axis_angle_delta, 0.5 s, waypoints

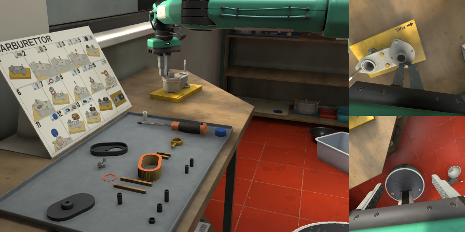R 487 -118 259, 0 0 -100, 0 -100 0, 110. L 755 144 94, 0 0 -100, 38 92 0, 13. Base. Camera -62 1171 404, 56 -75 -34, -80 -60 1

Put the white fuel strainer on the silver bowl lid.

right position: 0.0 0.1 0.0; rotation: -0.93 -0.32 0.20 0.3
left position: -2.4 5.1 4.5; rotation: 0.03 -0.02 1.00 8.9
